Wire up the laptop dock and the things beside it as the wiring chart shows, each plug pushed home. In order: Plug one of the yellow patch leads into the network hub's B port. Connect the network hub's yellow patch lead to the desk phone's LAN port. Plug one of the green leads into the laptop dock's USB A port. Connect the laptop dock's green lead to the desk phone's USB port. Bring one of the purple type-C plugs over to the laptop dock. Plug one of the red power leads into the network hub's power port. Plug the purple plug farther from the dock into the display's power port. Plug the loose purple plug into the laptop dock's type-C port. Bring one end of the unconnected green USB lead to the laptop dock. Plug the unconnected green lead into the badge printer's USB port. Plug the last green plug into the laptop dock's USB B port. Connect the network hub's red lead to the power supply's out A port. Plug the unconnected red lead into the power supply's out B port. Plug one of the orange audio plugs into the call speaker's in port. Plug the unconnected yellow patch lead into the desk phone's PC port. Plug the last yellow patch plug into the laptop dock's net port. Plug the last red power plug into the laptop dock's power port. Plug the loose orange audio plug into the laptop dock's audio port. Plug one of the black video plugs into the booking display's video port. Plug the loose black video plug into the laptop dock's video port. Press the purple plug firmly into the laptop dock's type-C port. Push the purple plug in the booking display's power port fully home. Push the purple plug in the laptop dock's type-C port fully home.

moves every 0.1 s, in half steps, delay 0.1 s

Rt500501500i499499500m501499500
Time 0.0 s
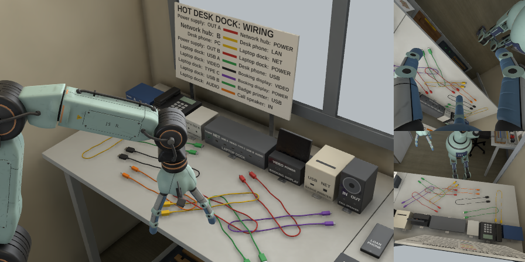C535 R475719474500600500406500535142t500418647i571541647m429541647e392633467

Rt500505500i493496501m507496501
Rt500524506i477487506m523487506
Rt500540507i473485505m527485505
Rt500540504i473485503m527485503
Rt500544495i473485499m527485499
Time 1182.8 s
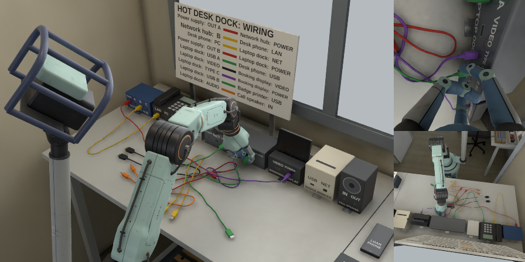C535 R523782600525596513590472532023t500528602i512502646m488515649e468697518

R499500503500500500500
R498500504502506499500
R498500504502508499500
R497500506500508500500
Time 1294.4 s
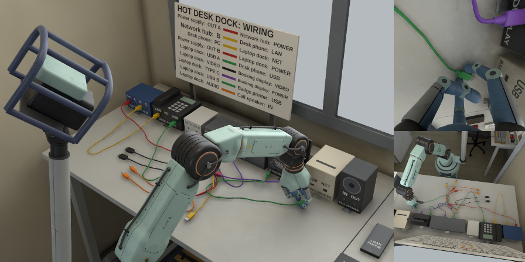C535 R562789550511599502598489519030t500528602i518510647m482510647e486699505

hold
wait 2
Ri501500500
hold
hold
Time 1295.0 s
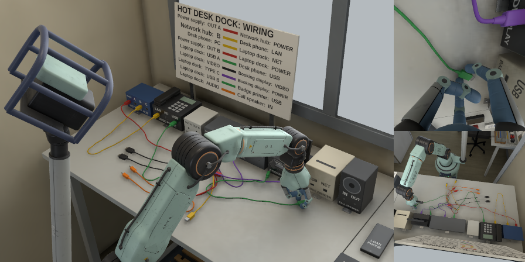C535 R562789551510599502598490519031t500529602i518511647m482511647e486700505

R500498500
hold
hold
hold
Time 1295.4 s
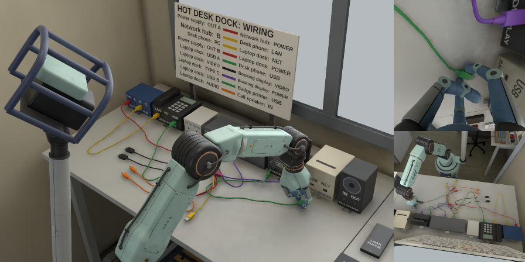C535 R562789551510599502598490519031t500529602i519511647m482511647e486699505

Ri497498500m503498500
Ri491495500m508495500
hold
Rm506496499
Ri490495498m510495498
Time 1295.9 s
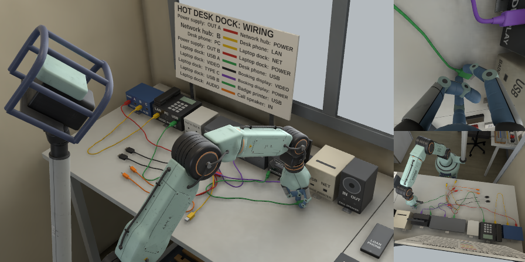C535 R562789551510599502598489519025t500528602i515508648m485507648e486699505

Ri486494496m514494496
Ri482494493m517494493
Ri480494490m520495490
Ri478496488m522497488
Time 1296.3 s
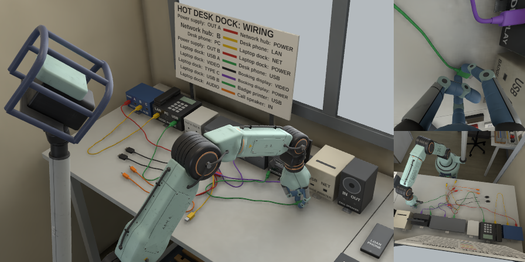C535 R562788551511599502598489519022t500529602i514505649m486505649e486699505

Ri478499488m523500488
hold
hold
R501496497502496499500
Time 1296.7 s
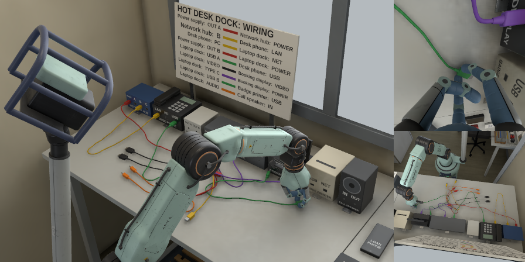C535 R562789550510599502598490519022t500528602i514505648m487505648e486699505

R501490497501492497500
R500486496501488497500
R500484496501486497500
R502484496501484497500
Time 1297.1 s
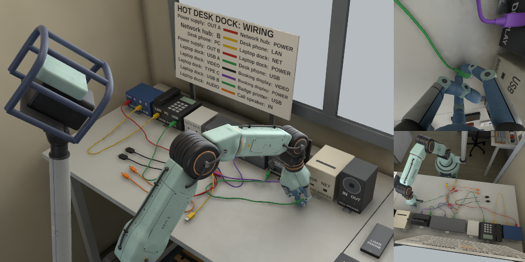C535 R562786550512599503596488526022t500529602i514505648m487506648e485698504

R502488499500484500500
R500490500500482500500
R500492500501480497500
R501494502501480497500
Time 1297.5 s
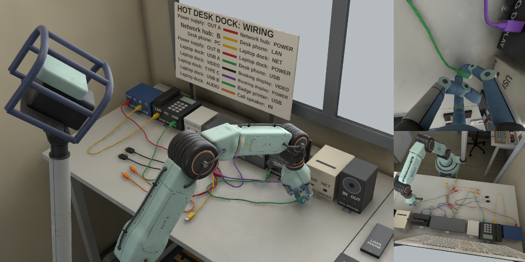C535 R562784550512599505591486538022t500529602i514505648m487506648e484697503

R504496502501482497500
R505498504502480496500
R506498506502480496500
R507496505502480496500
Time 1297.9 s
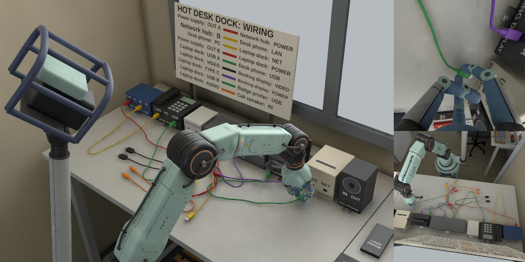C535 R563783550514599509584484551022t500529602i514505648m487506648e484696502

R509498504504480495500
R512498505504482495500
R513498506504482495500
R514498508502482496500
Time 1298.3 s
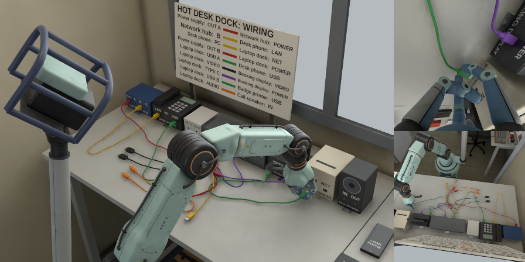C535 R566782552516598513575480563022t500529602i514505648m487506648e484696502

R513496511502484496500
R513498514502484499500
R511498515500486500500
R511500515497488499500
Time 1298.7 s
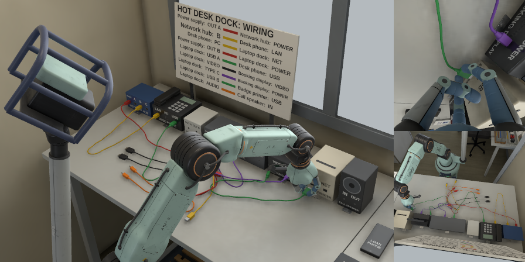C535 R568782554515597517566478572022t500529602i514505648m487506648e486698502

R508498514499488498500
R505500509
hold
hold
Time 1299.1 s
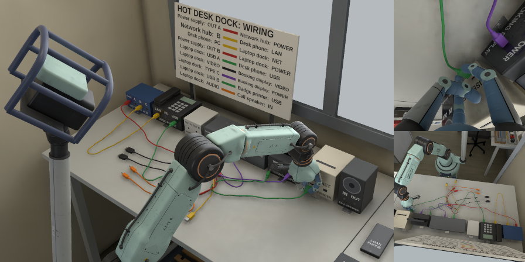C535 R570782557515597517561478576022t500529602i514506648m487506648e488700504

hold
hold
hold
hold
R500500500498500501500
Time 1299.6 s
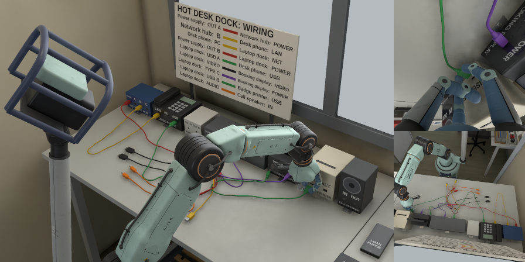C535 R570782557515597517561478576022t500528602i514506648m487506648e488700504

hold
hold
R500498500
hold
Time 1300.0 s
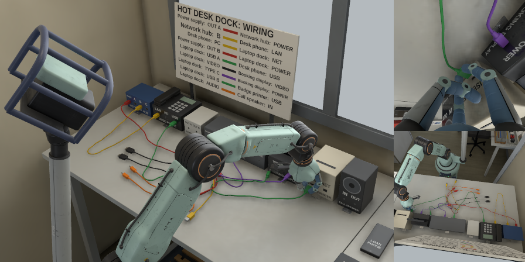C535 R570782556514598516561478576022t500529602i514506648m487506648e488700504

hold
hold
hold
hold
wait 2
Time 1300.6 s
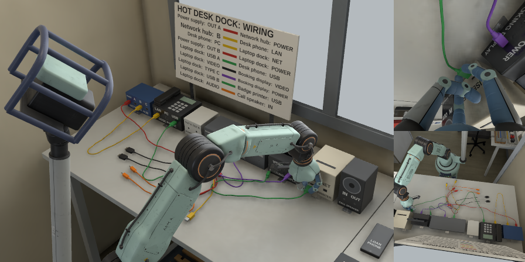C535 R570782556514598516561478576022t500528602i514506648m487506648e488700504

hold
hold
hold
hold
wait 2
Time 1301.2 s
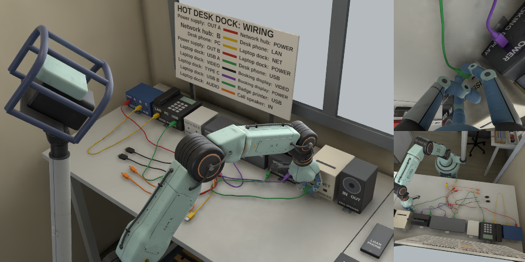C535 R570782556514598516561478576022t500529602i514506648m487506648e488700504

hold
R503500501
R504500502
R504500502
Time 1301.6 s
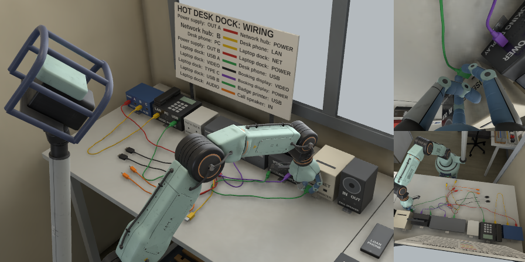C535 R570782557514598516561478576022t500529602i514506648m487506648e488700504

hold
R501500502
hold
R501500502
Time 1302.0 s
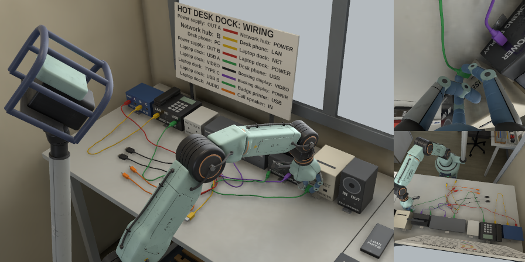C535 R571781557514598516561478576022t500528602i514505648m487506648e489701504

R502500503
hold
hold
hold
hold
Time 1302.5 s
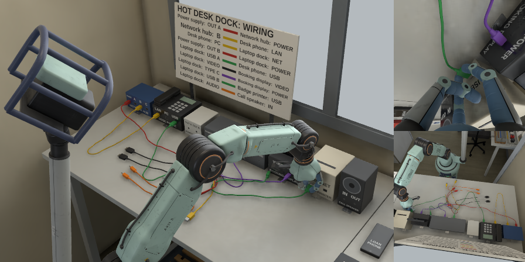C535 R571781557514598516561478576022t500529602i514505648m487506648e489701504

hold
hold
hold
R503500501502496499500
R504500500502492499500
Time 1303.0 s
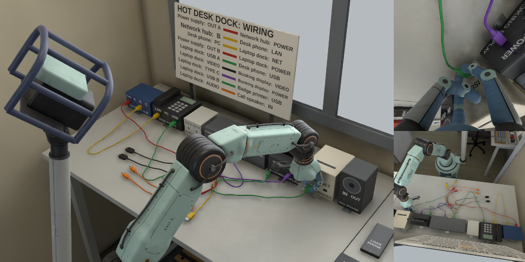C535 R571781557514598516561478576022t500529602i514505648m487506648e489701504

R506500499500490500500
R504500500500492500500
R501500502502500499500
R498500504501508497500
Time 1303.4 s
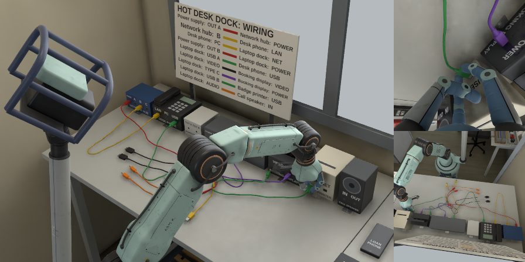C535 R572781557514597518557478579022t500529602i514505648m487506648e490702504

R499498505501512497500
R499498505502512499500
R497500506502512499500
R499500505502510499500
